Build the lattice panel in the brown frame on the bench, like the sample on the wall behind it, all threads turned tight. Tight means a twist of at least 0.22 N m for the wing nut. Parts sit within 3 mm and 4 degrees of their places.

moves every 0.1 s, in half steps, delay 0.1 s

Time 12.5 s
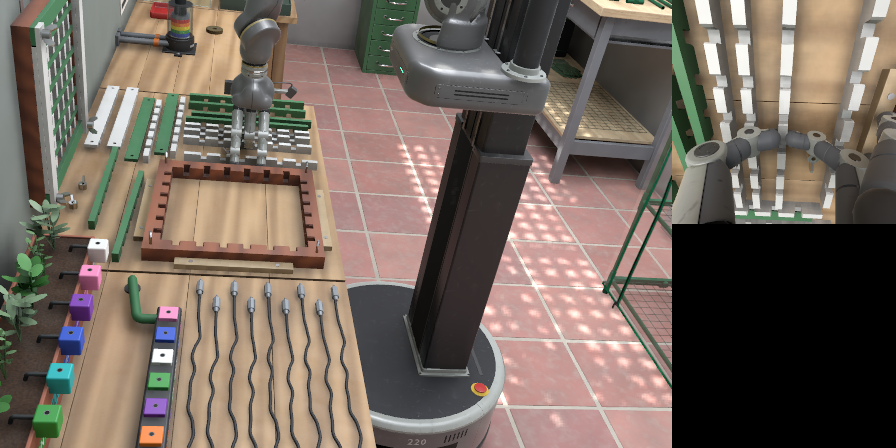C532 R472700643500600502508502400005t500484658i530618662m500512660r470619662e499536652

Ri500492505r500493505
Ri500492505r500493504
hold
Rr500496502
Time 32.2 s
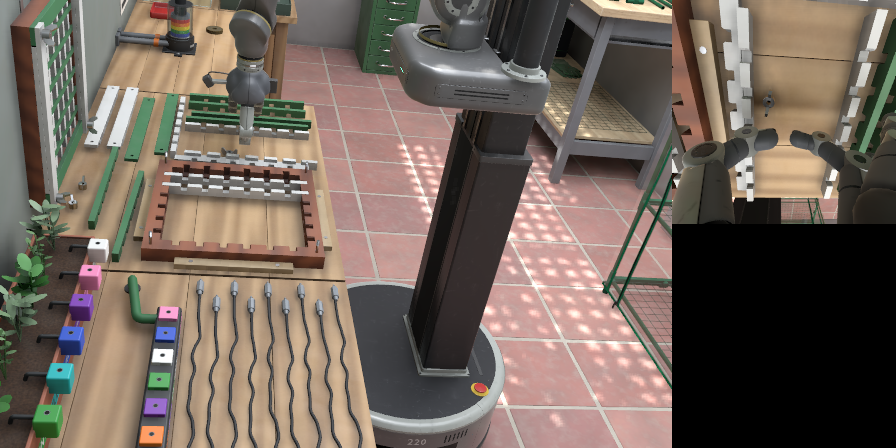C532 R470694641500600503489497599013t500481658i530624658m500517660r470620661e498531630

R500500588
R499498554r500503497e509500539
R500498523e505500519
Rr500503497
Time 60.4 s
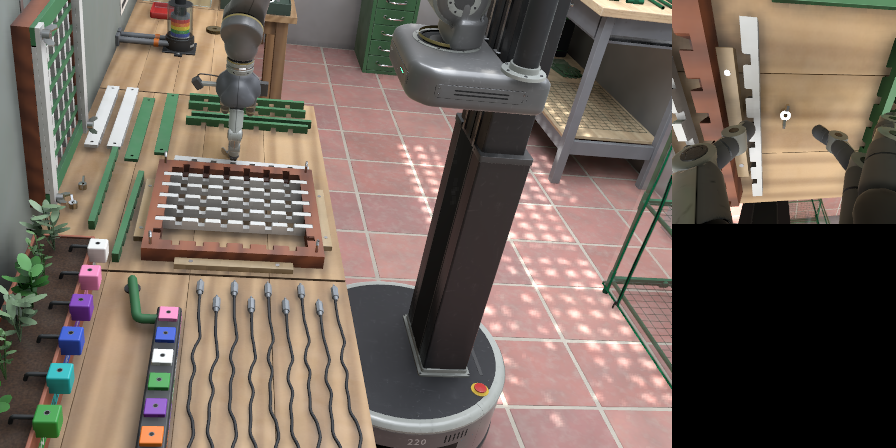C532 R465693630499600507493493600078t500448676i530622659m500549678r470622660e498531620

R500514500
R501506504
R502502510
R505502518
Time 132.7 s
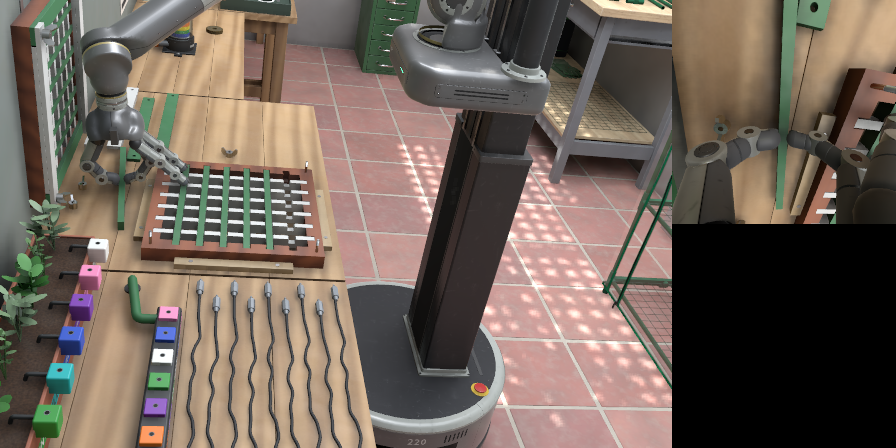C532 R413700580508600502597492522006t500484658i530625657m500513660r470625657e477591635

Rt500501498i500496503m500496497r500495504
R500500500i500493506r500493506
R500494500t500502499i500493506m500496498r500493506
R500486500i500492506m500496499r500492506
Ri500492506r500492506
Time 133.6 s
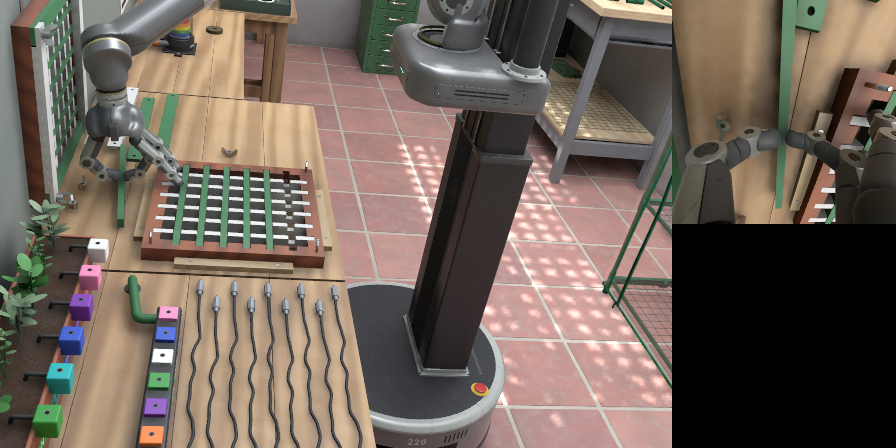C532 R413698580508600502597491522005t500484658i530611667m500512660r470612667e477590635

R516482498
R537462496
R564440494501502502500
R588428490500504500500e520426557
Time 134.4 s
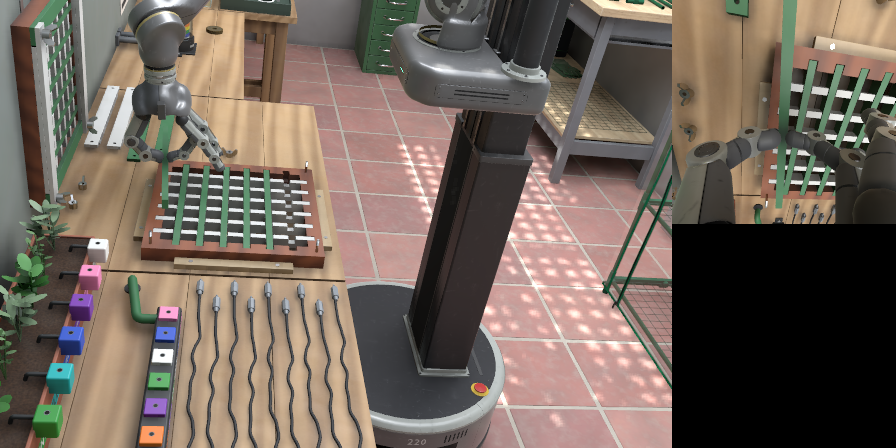C532 R439682577506600502598494519005t500484658i530606670m500512660r470607671e482570651

R623502487499504498500
R621506485499504498500
R621514485500504500500e504492505
R621526485500506500500e497510503
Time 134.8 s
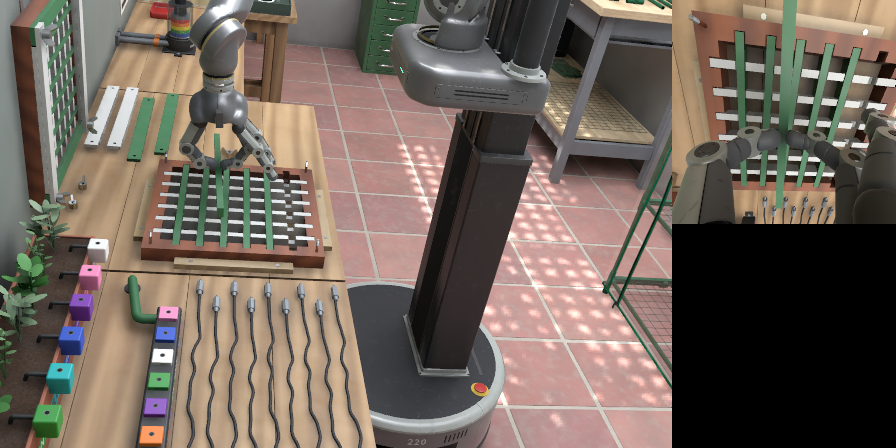C532 R466682573505600501599495516005t500484658i530606670m500512660r470606671e485564656

R619532486e492518495
R615534488500504500500e488520485
R590528489498504501500
R561520491
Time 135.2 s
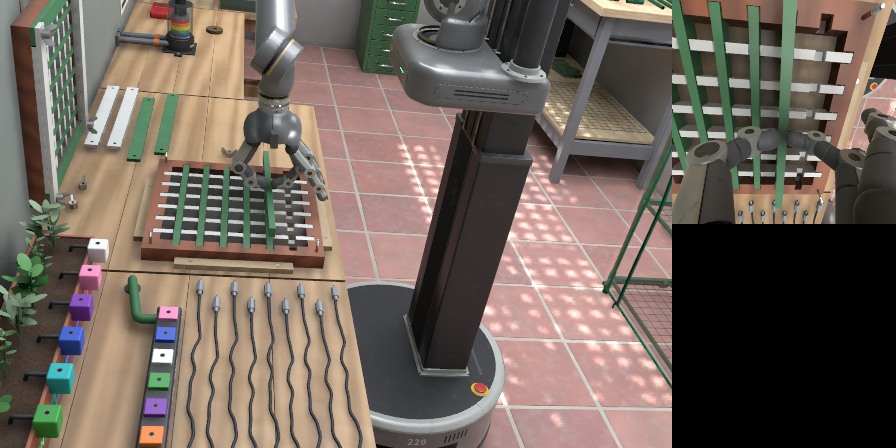C532 R493688571504600501599496512005t500484658i530606670m500512660r470606671e484567654

R529510497
R511504500
hold
hold
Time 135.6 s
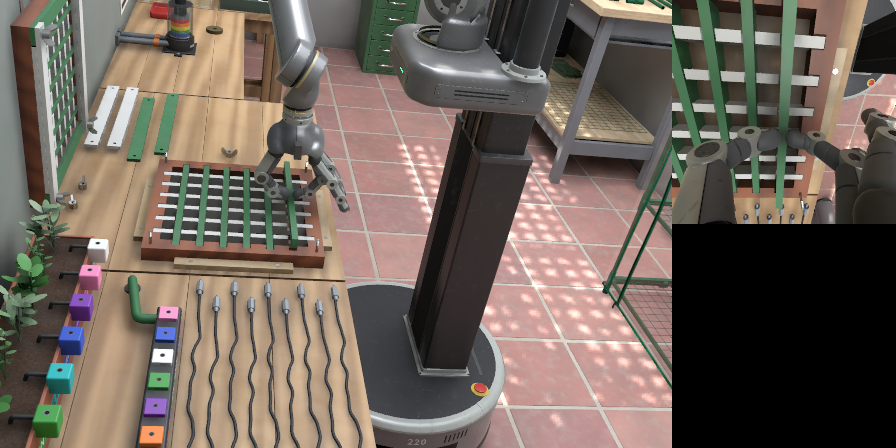C532 R501691570504600500599496511005t500484658i530606670m500512660r470606671e483569651

R497504497
R497510497
R499510498
R500508500
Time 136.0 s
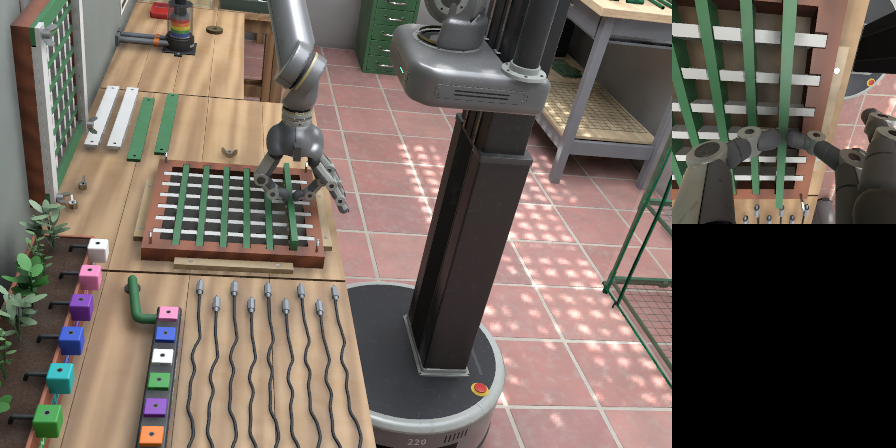C532 R501692569504600500599496511005t500484658i530606670m500512660r470606671e482570651

R499504503500502500500
R500504504
R500506504
R500510500
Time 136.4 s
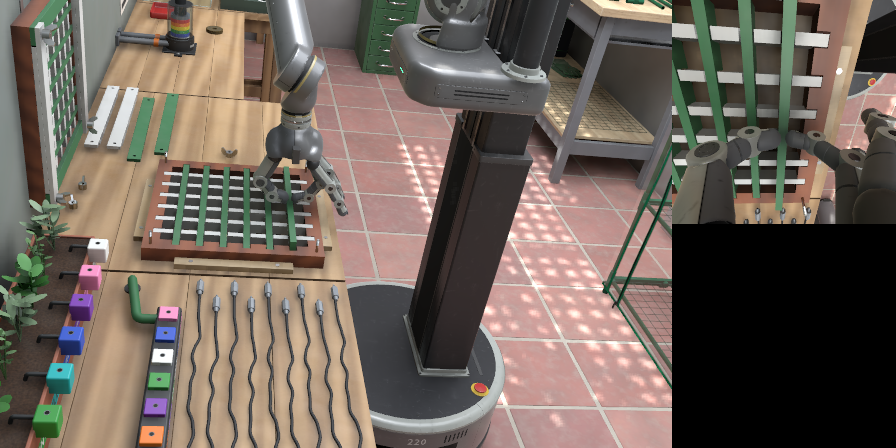C532 R501694570504600500599496510005t500484658i530606670m500512660r470606671e482571651

R501512497
R502512499
R500510500
R500510500
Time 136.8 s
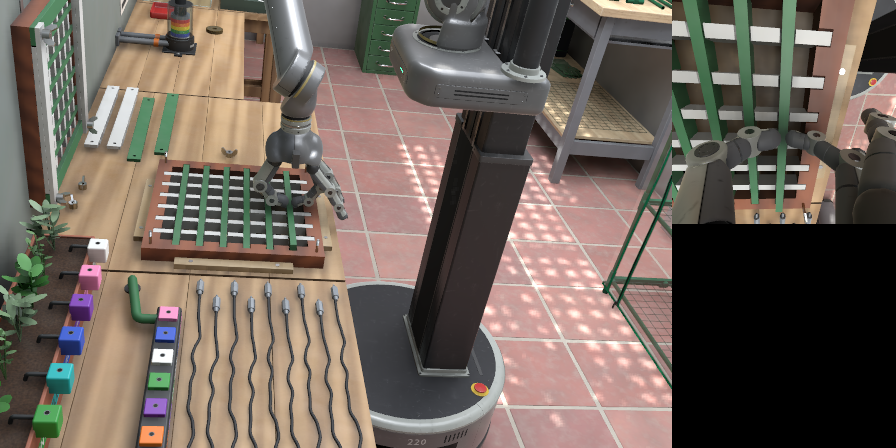C532 R501696570504600500599496510005t500484658i530606670m500512660r470606671e482572650

hold
hold
hold
R500498500t500501499m500498499r500499500
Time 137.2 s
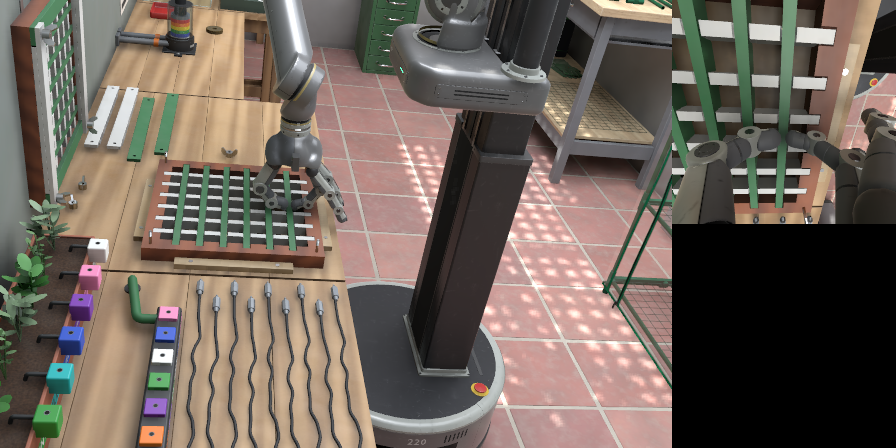C532 R501698570504600500599496510005t500484658i530606670m500512660r470606671e481573650

R500496500t500500499m500499500r500499500e501502502
R500488500t500498500m500502500r500501500e502498506
R499480503t500499500m500501500r500501500e505488507
R490470513500510500500t500497500i500502499m500504500r500503499e511480524
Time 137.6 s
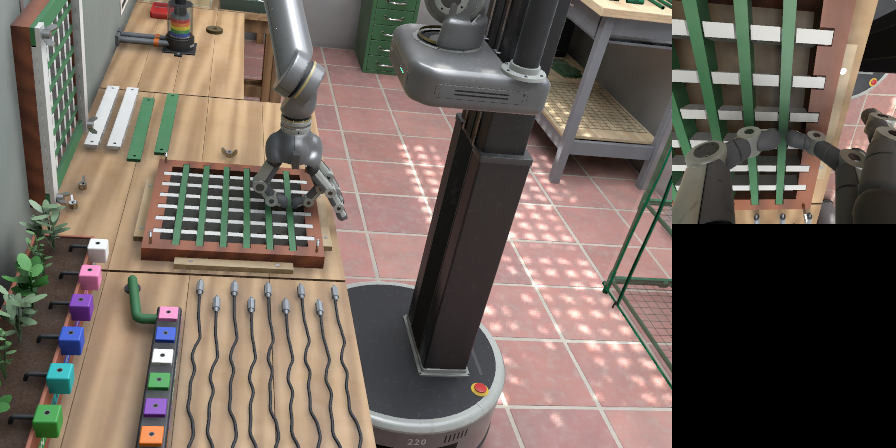C532 R501696569504600500599496510006t500483658i530606670m500512660r470607670e482573650

R478464526500524500500t500489501i500510494m500512500r500509493e518478542
R459472548500546500500i500513491m500512500r500511492e527484565
R442482567500564500500t500492500i500513490r500511492e536494587
R433492577499572498500i500509493r500510492e542504591
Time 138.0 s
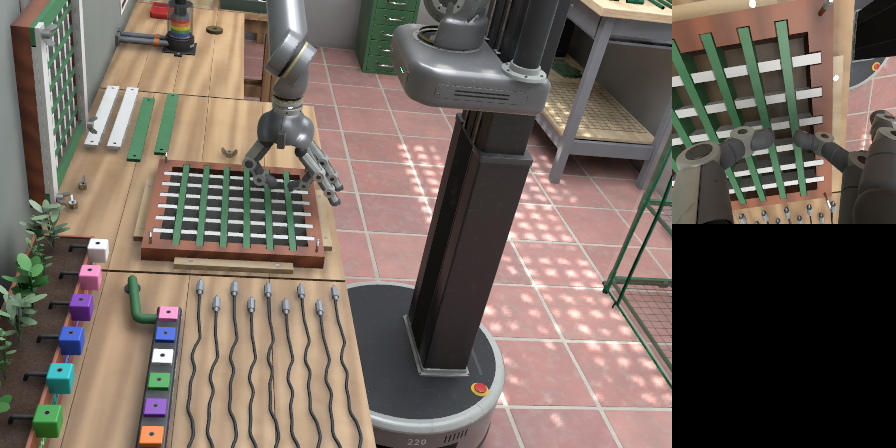C532 R494689577504600499599496484025t500475658i530616664m500523660r470616664e486569660

R430498581499576498500i500506495e544510586
R430500581499576498500i500503497r500504496e545514579
R430500581500576500500e546510568
R432502580500576500500e541514557
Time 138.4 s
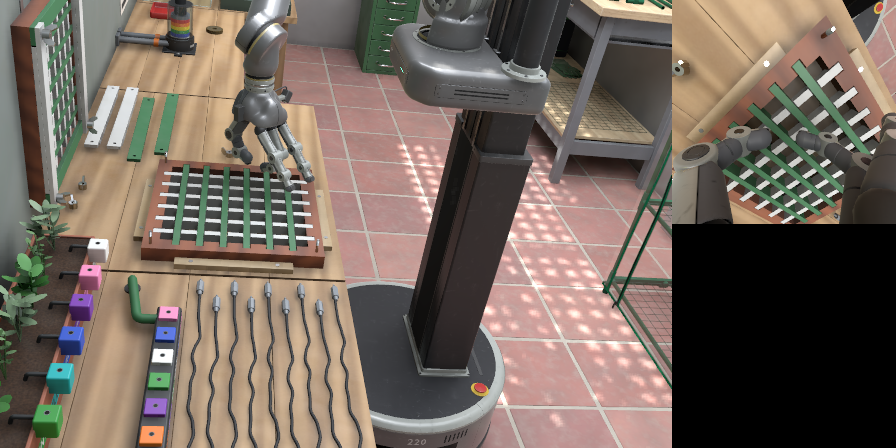C532 R479689595504600496573494432029t500472658i530623658m500525660r470623658e496570680

R432500580500574500500i500501499r500501499e539516551
R430500581500574500500e540512549
R432502580500576500500e535518540
R432500580500576500500e534520538
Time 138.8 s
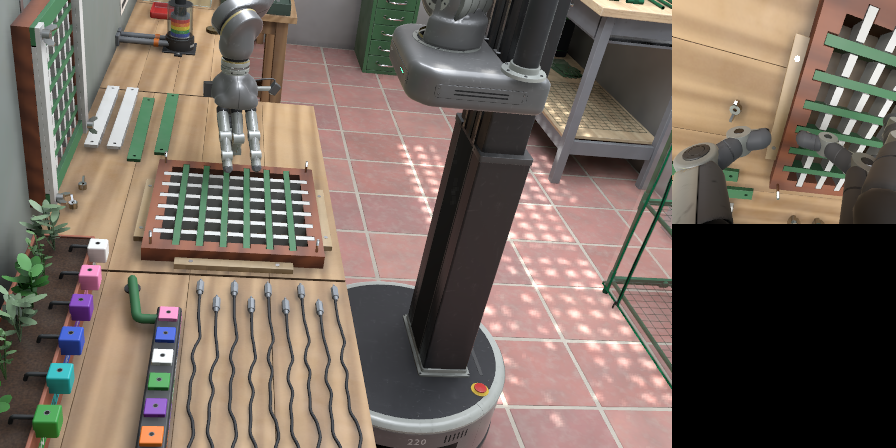C532 R463689613502600494522494403030t500472658i530624657m500525660r470624657e505573692

R430500581500576500500e529518532
R431500578498576501500e525518525
R431500578501576502500e518518519
R432500580501576502500e514516514
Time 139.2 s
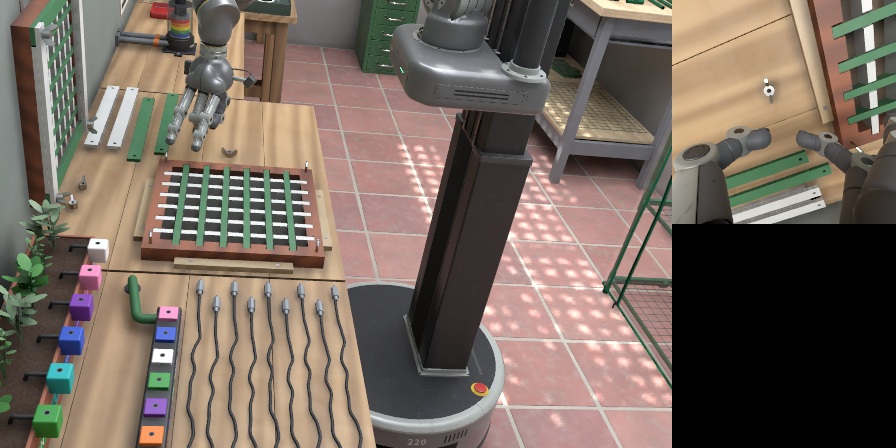C532 R448689631498600493463493407030t500472658i530624657m500525660r470624657e512578699

R431502578499574503500e508522510
R431510578501574502500e505526507
R432522580501574502500e496532500
R433530575501572502500e489534494
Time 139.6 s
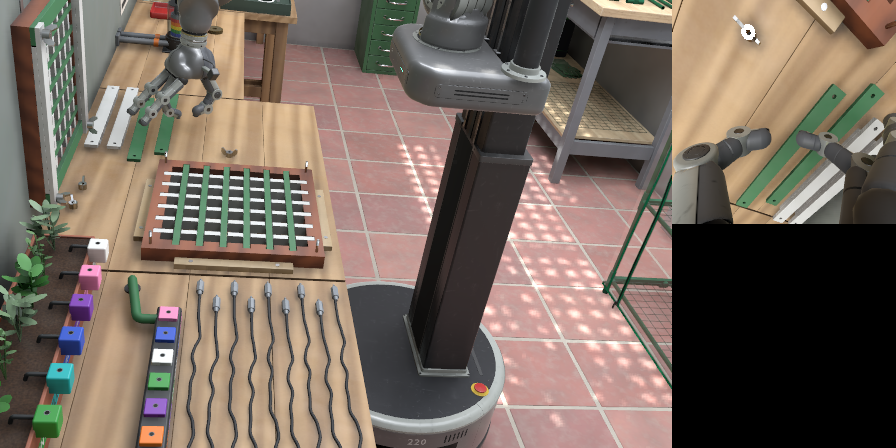C532 R432690649494600495417493444030t500472658i530624657m500525660r470624657e513583701

R439532569501568502500e488536492
R456526551501550504500e489532494
R471518530501530504500
R486508514501514502500
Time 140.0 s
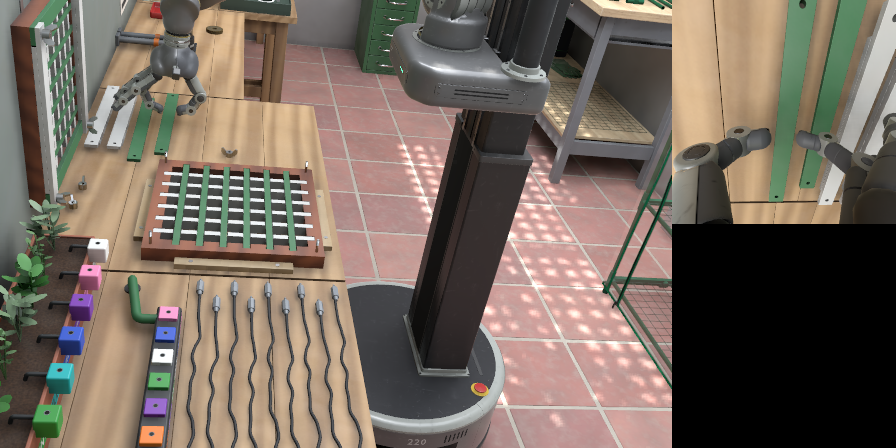C532 R420697663492600498401492486030t500472658i530624657m500525660r470624657e511591700

R497502503
hold
hold
R500506500
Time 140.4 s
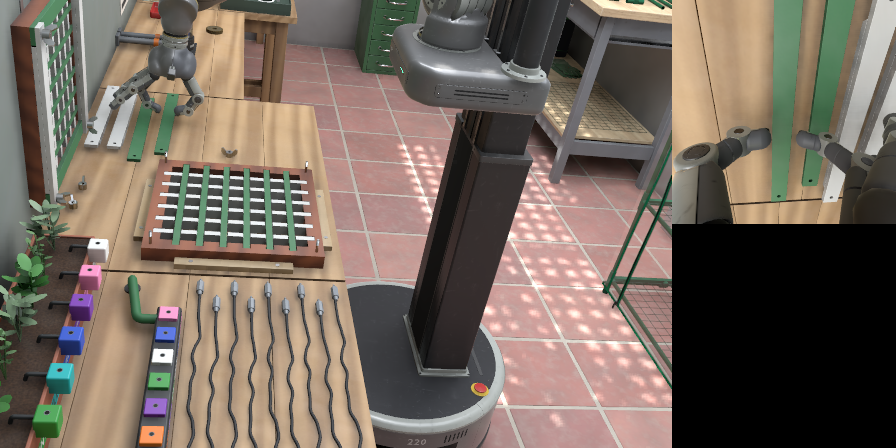C532 R419697664492600498401492490030t500472658i530624657m500525660r470624657e510592699

R500512500
R498520501503500501500
R498526501
R499522498
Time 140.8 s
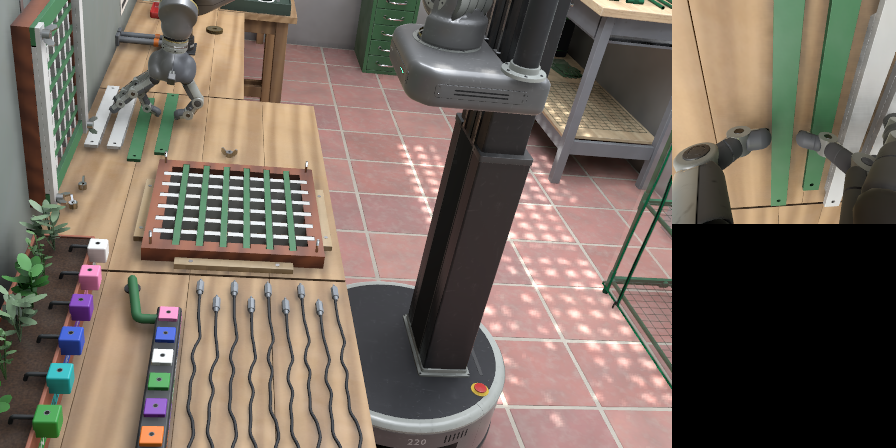C532 R419701664491600500401491489030t500472658i530624657m500525660r470624657e510593699

R500514500
R500506500
hold
R500500500
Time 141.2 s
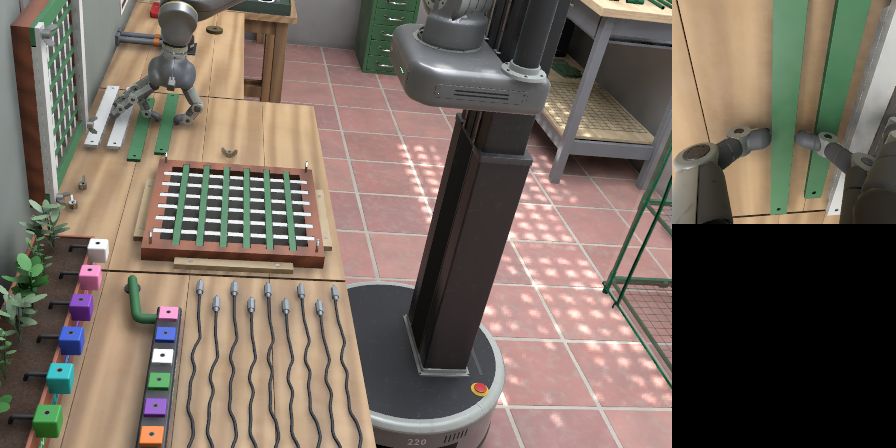C532 R419703664491600500401491489030t500472658i530624657m500525660r470624657e509595698

Rt500504500m500495500
Rt500505500
Rt500505500m500495500
Rt500499500m500499499
Rt500500499i500498502m500495498r500497503
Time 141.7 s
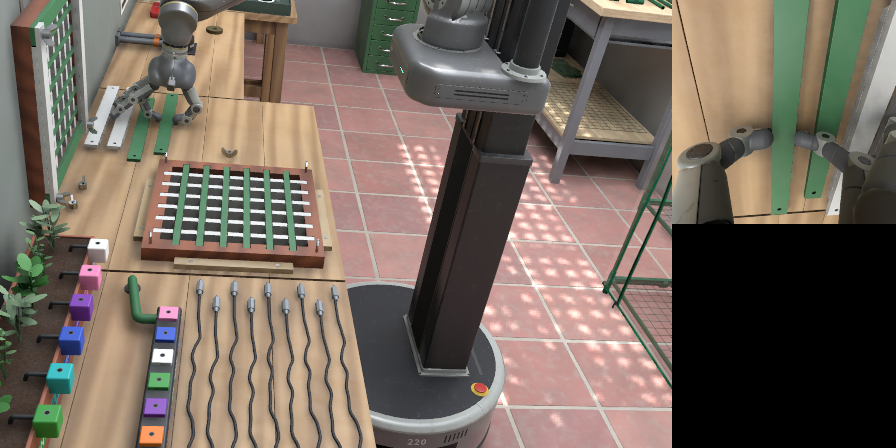C532 R419703664491600500401491489024t500475658i530624657m500523661r470624657e509595698

Rt500501498i500495505m500495497r500494505
Rt500503499i500493506m500495498r500493506
R500494500t500503499i500492506r500492506
R502488499i500492506r500492506
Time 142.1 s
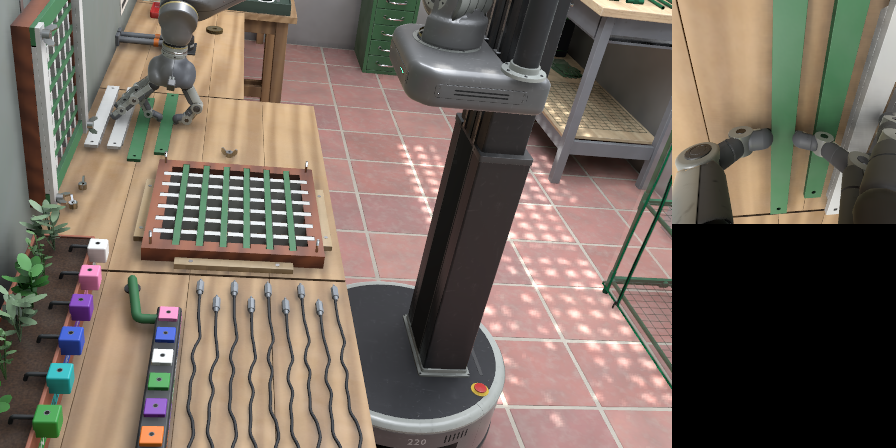C532 R419703664491600500401491489023t500475658i530620661m500521660r470620661e509595698

R502490499t500503499i500492506r500492506
Ri500492505m500496499r500492505
Ri500492505r500492505
Ri500492505r500492505
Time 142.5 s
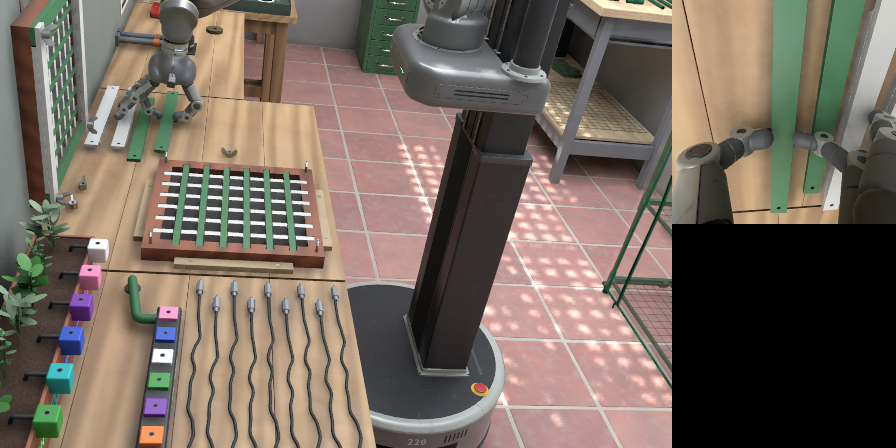C532 R419701664491600500401491489022t500475658i530611667m500521660r470611667e510594699

R501498497
R504482483t500504498i500493504m500495498r500493504
R508462460e497480499
R511438427e493466492
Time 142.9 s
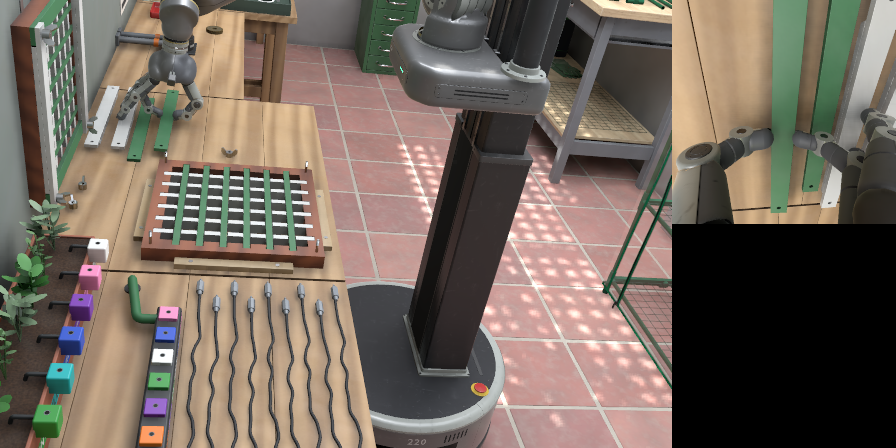C532 R420698661491600500401491490022t500475658i530605671m500521660r470604671e510592699

R515424400e482452481
R517442384e471462470
R517470382e464480462
R516488380e460496458
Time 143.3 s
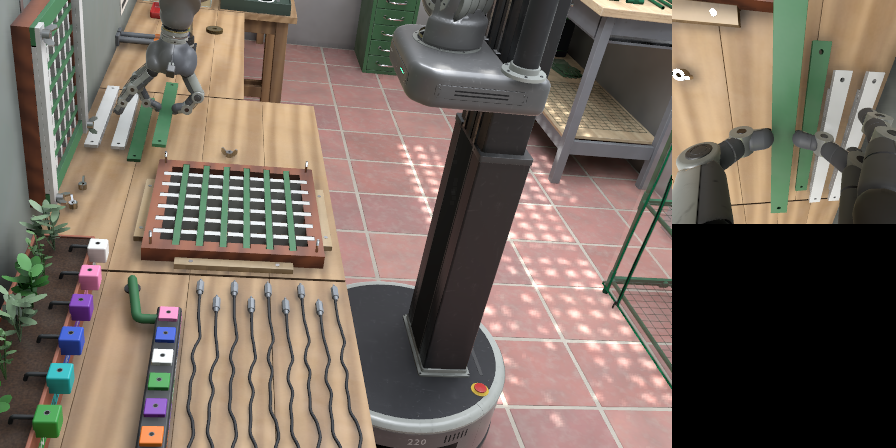C532 R423685639491600500401491490022t500475658i530603672m500521661r470603672e506584695

R518496380e459506454
R520500379e456508446
R518502380498500501500e456506442
R518502380e457508437
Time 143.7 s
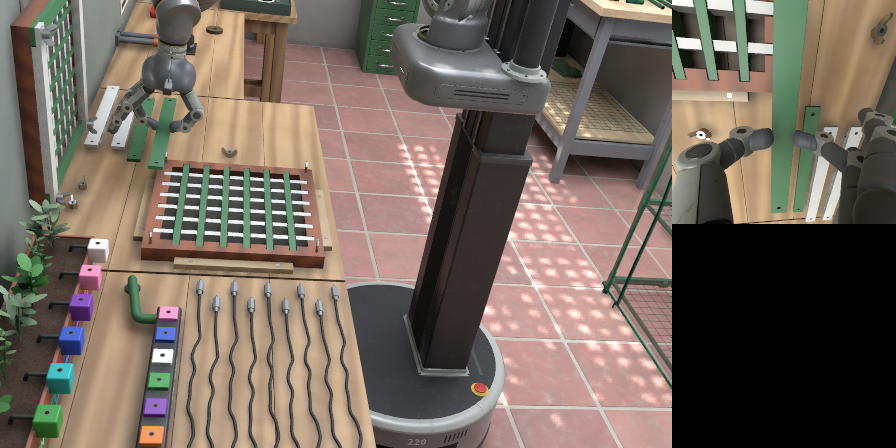C532 R427685612491600500401491490022t500475658i530603672m500521661r470603672e496584684

R518500381e460506434
R518500381e459512426
R520500379e462512423
R517504384498498501500e464514417
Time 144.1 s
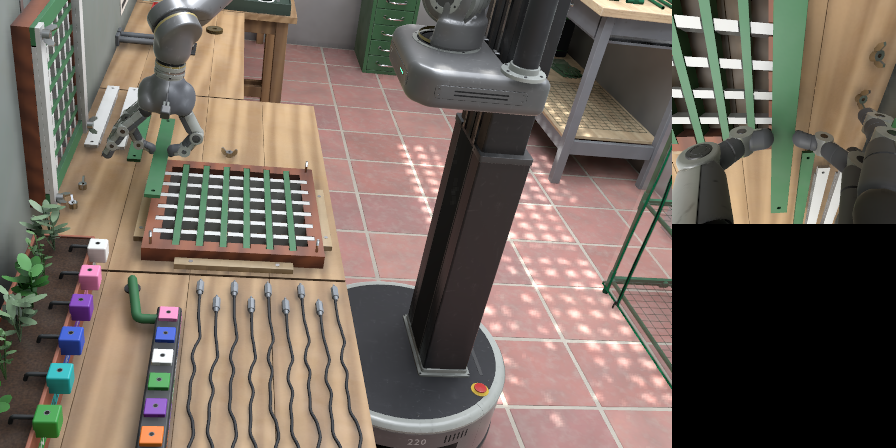C532 R431685585491600500401491490022t500475658i530603672m500521661r470603672e487586669

R517512395e470520422
R512512420
R507512452
R503508480
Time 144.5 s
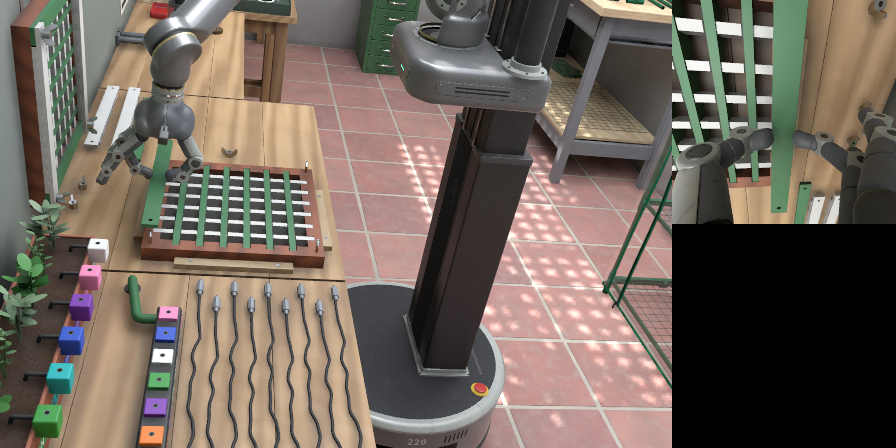C532 R434687564491600499401491489022t500475658i530603672m500521661r470603672e480589652

R500502496
hold
hold
R500502500
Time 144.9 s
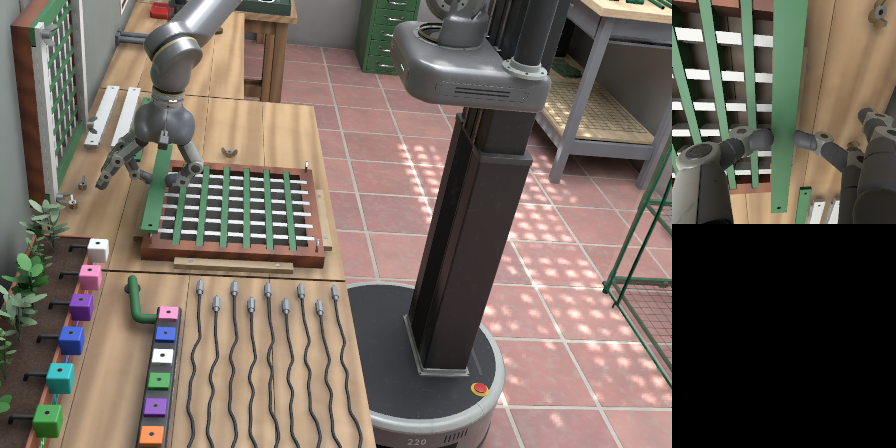C532 R435688563491600499401491489022t500475658i530603672m500521661r470603672e480590650

R503506501500502500500
R503506501
R502504499
R500502500
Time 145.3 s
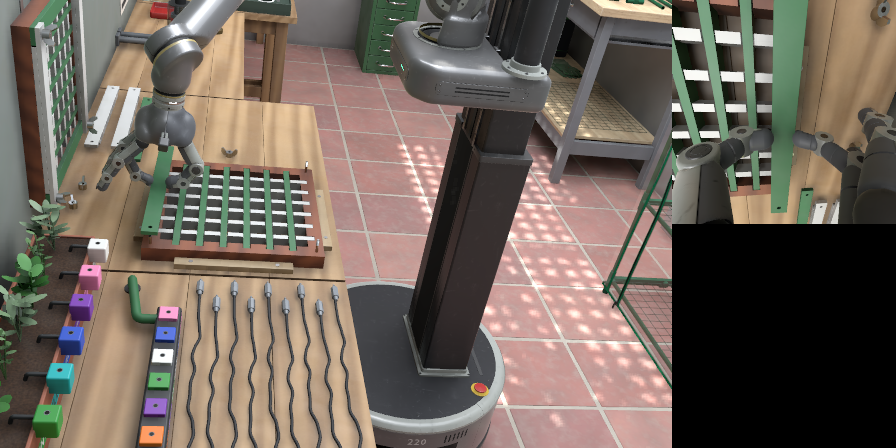C532 R435689563491600499401491490022t500475658i530603672m500521661r470603672e480590650

R501502502
R499502503
R498502501
R499502498
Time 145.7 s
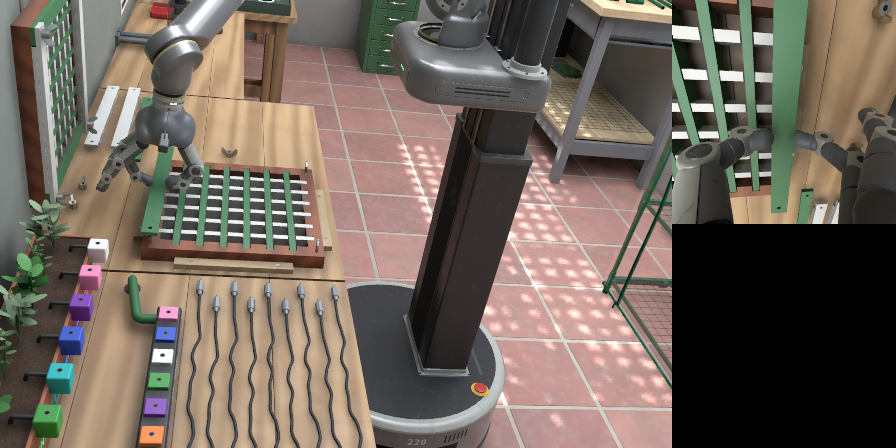C532 R435690563491600499401490490022t500475658i530603672m500521661r470603672e480591650

R500502496
R499504498
R501504502
hold
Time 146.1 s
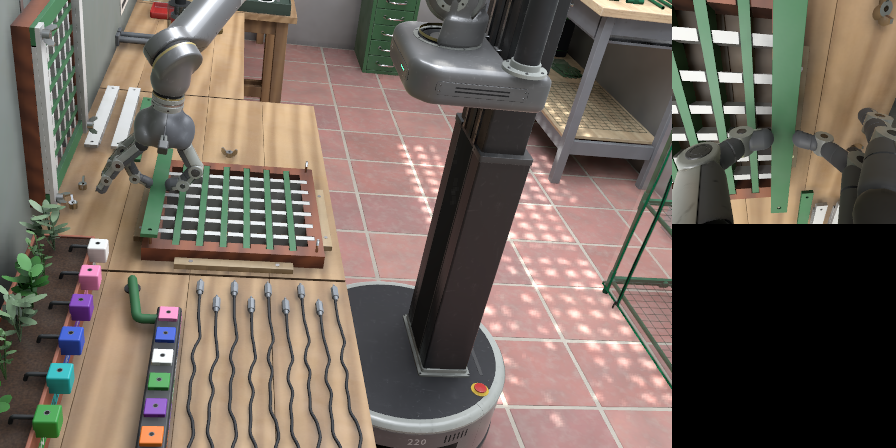C532 R435690563491600499401491490022t500475658i530603672m500521661r470603672e480591649

hold
hold
R500508500
R500514500501500502500
R500518500
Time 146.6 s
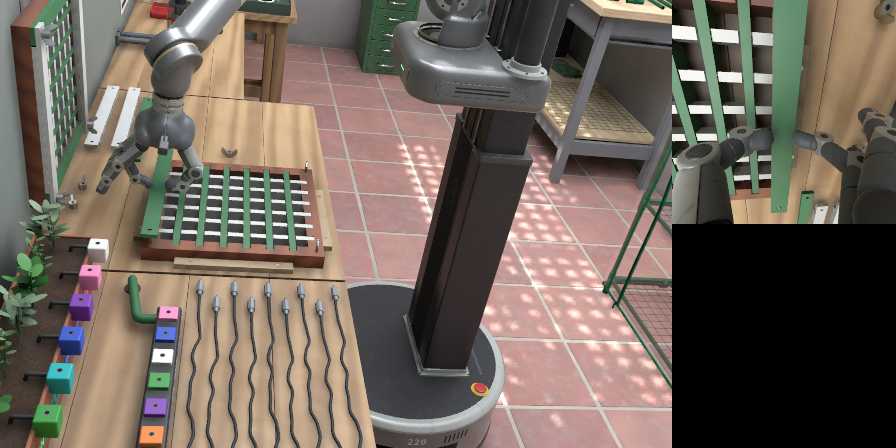C532 R435691563491600499401491490022t500475658i530603672m500521661r470603672e480592649

R501516502
R501514502
R500510500
hold
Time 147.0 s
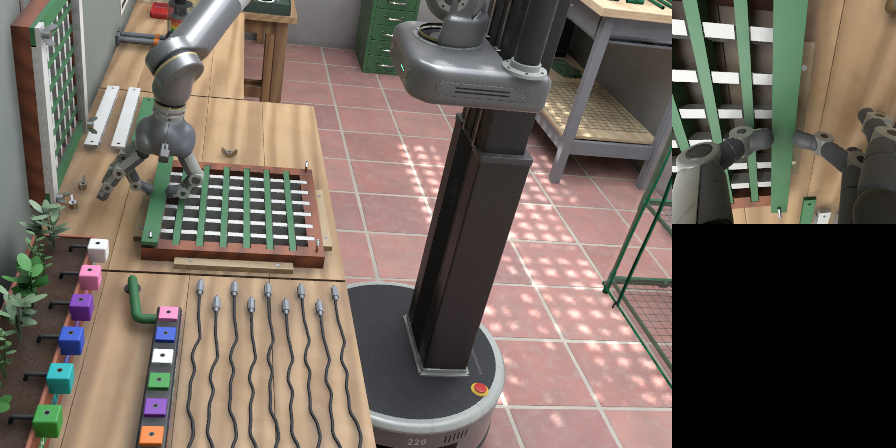C532 R435695563490599499401490490022t500475658i530603672m500521661r470603672e480593649

hold
R500500500
hold
Rt500502499m500496498
R500498500t500501500m500499500
R500496500t500499500m500501500
R500488500t500498500m500502500
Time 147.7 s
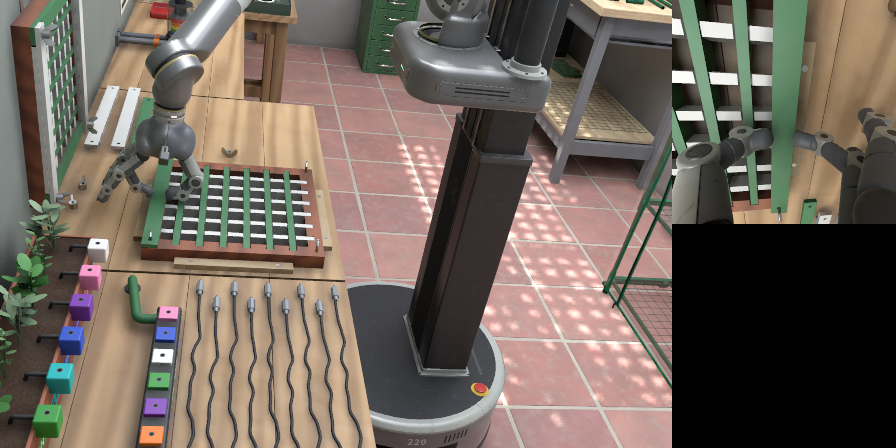C532 R435696563490599499401490490022t500475658i530603672m500521661r470603672e479594648

R501480502t500496500m500504500e501492504
R502468512500510500500t500497500i500509495m500505500r500509495e501488515
R506464526499522498500i500515491r500514491
R511472550501542497500i500517489r500515490
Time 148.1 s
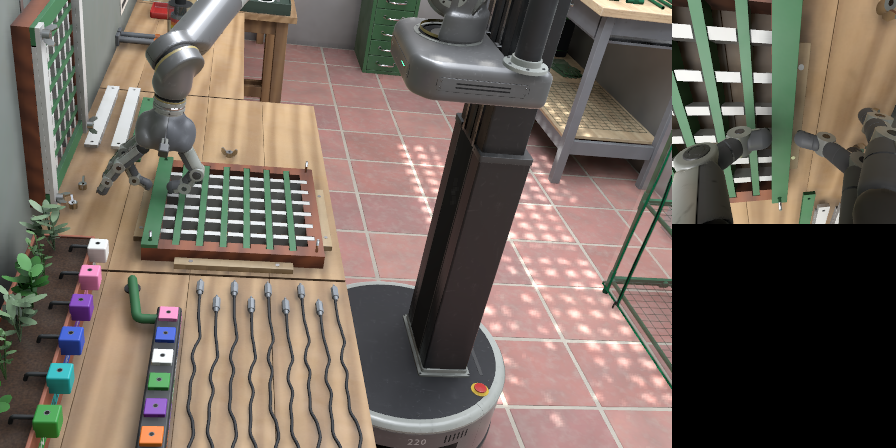C532 R435691564489599500401489493028t500473658i530605671m500524661r470604671e480591650

R512478570501560497500i500512491m500500499r500513490e516492554
R515492584499570496500i500507494r500509493e523504564
R517498588499576496500i500504496r500506495e529510570
R518500590499578496500e530510568
